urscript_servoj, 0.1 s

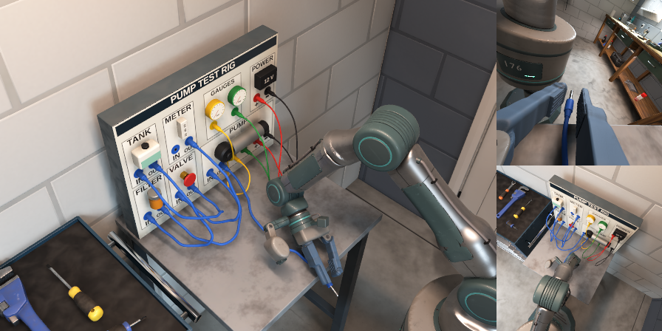R joints -13 43 106 23 89 5, 342 169 907, -85 21 -49, 17 98 12, 22. Torso joints 134. Base. Camera -77 804 2057, 53 -47 -71, -67 -75 0
servoj([-0.2204, 0.7516, 1.8488, 0.4005, 1.5543, 0.0921])
rq_move(192)
set_torso([0.134])
set_base([0.000, 0.000, 0.0000])

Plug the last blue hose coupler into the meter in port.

servoj([-0.2249, 0.7635, 1.8511, 0.3901, 1.5270, 0.0836])
set_base([0.000, 0.000, 0.0001])
